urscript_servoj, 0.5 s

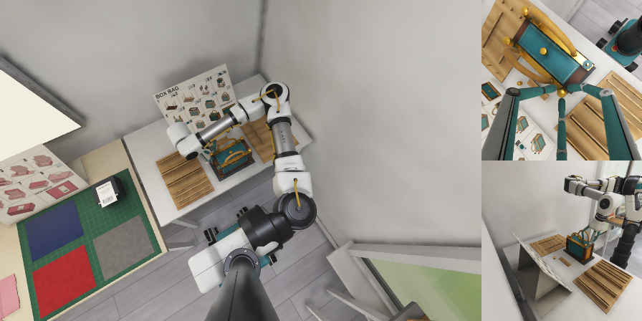R joints 93 30 -103 122 86 -96 -8, 461 -107 150, -1 -30 -95, -18 94 -29, 26, tips 0 -19 199, 17 10 200, -17 10 200. Torso joints 412. Base. Camera 35 -34 1105, 31 -18 -93, -50 -87 0
servoj([1.6277, 0.5235, -1.8052, 2.1259, 1.5044, -1.6780, -0.1447])
rq_move(217)
set_thumb([0.000, -0.019, 0.199])
set_index([0.017, 0.010, 0.200])
set_middle([-0.017, 0.010, 0.200])
set_torso([0.412])
set_base([0.000, 0.000, 0.0000])

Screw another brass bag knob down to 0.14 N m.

servoj([1.6302, 0.5131, -1.8312, 2.1177, 1.4986, -1.6615, -1.3824])
rq_move(218)
set_thumb([0.000, -0.018, 0.199])
set_index([0.016, 0.010, 0.200])
set_middle([-0.016, 0.010, 0.200])
set_torso([0.419])
set_base([0.000, 0.000, -0.0001])
